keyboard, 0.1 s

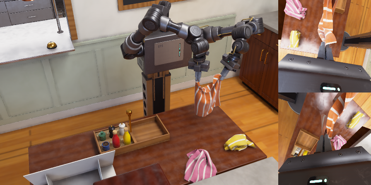R 299 902 1401, 2 100 1, 91 -2 -42, 2. L 449 931 1452, -45 88 -15, -33 -1 95, 2. Base. Camera 1272, -3 57 82, 100 4 0

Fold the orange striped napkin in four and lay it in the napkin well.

R> q6
